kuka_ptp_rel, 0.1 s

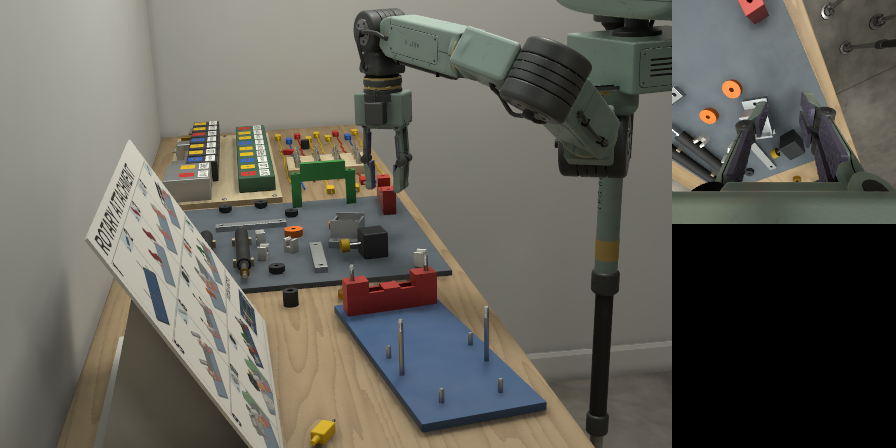R joints -52 113 67 123 59 95 52, 561 -102 104, 1 1 -100, -77 64 0, 41. Torso joints 588. Base. Camera 1058 1336 483, -26 -92 -29, -96 29 -5

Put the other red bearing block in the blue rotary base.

PTP_REL {A1 4.32, A2 -0.27, A3 0.33, A4 -0.21, A5 0.50, A6 0.03, A7 -7.37}
SET_torso({t1 0.9})
